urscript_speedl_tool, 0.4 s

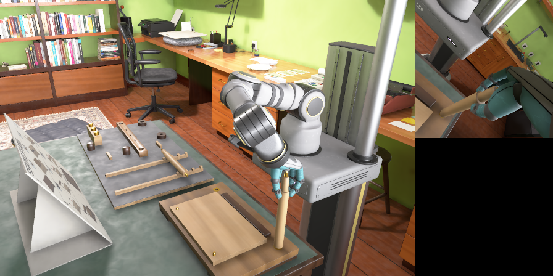R 173 430 644, 0 100 0, 87 0 49, 18, tips 13 24 104, 20 56 105, 5 54 105. Base. Camera 620, 0 42 91, 100 0 0

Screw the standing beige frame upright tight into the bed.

speedl(in_tool([0.002, 0.001, 0.001, 0.02, 0.01, 1.99]), a=5)
rq_move(255)
set_thumb([0.004, 0.032, -0.012])
set_index([0.000, -0.024, -0.007])
set_middle([0.000, -0.014, -0.007])
set_base([0.000, 0.000, 0.000])
